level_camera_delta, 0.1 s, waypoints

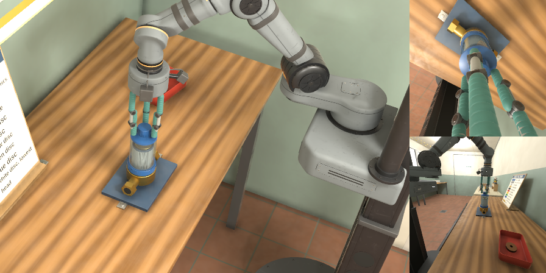R -18 1194 1344, 0 100 0, -86 0 52, 46. Camera 1394, 8 67 74, 99 -12 0

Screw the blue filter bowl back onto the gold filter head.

R500500500500442500500
